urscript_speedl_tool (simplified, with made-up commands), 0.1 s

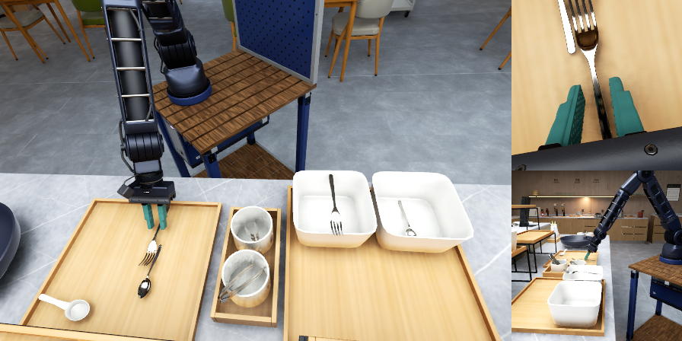R -327 642 396, -5 87 -49, -100 0 9, 26. Camera 674, -6 74 67, 100 8 0

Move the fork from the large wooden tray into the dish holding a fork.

speedl(in_tool([0.001, 0.000, 0.005, 0.00, 0.00, 0.00]), a=5)
rq_move(194)
